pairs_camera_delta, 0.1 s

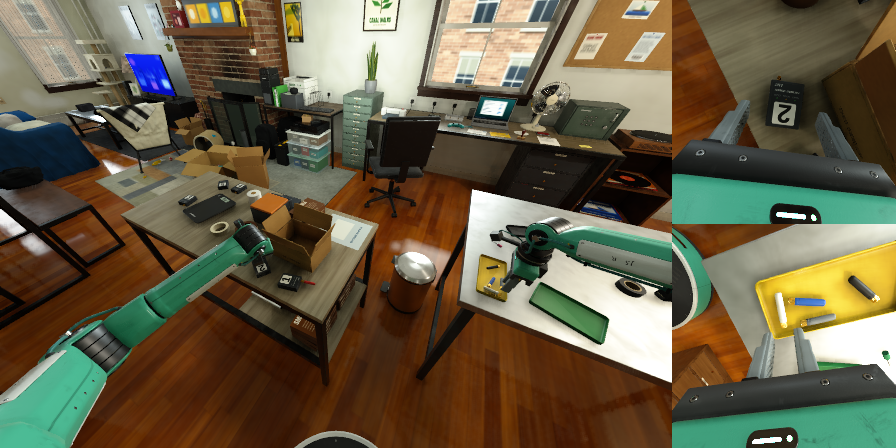R 520 183 679, 0 77 64, 57 -53 63, 24. L -288 126 816, -23 38 90, 89 -30 35, 80. Base. Head 0 40. Camera 710, 0 -76 -65

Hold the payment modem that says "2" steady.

R: position x=-1 y=+2 z=+3 grip=-3 | L: position x=+0 y=+0 z=+0 | base forward=+0 left=+0 turn_left=+0.0 | head pan=+0.1 tilt=+0.0
